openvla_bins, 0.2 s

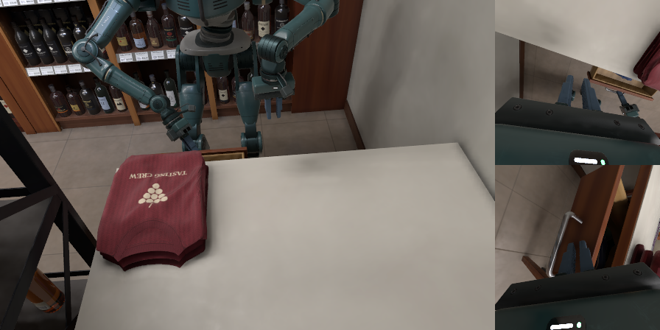R -189 -49 1329, 57 80 15, 45 -16 -88, 9. L 77 -151 1078, 6 68 73, -99 15 -6, 18. Base. Camera 1678, -6 -68 -73

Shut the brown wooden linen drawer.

129 138 120 120 134 123 29 128 128 128 128 128 128 41 128 128 128
